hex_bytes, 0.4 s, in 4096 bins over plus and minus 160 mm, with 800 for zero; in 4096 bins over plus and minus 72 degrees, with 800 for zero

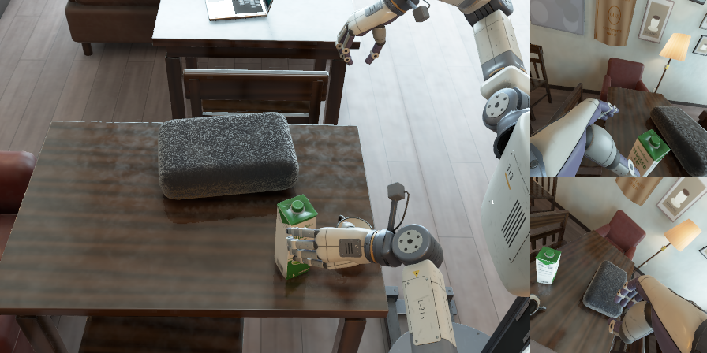R 232 778 1084, 0 100 0, -100 0 -1, 28, tips 16 28 123, 21 70 125, 4 72 125, -12 75 122, -27 76 109. L 127 909 696, -25 66 71, 96 8 26, 96, tips 15 12 123, 21 -106 124, 4 -106 125, -13 -107 122, -28 -104 102. Camera 1209, 2 74 68, 100 -2 0

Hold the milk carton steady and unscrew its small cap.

80080080080080080099380080080080080080080080080080080080080080080071087D95C8609B8793000800800800800800800800800800800800800800800800
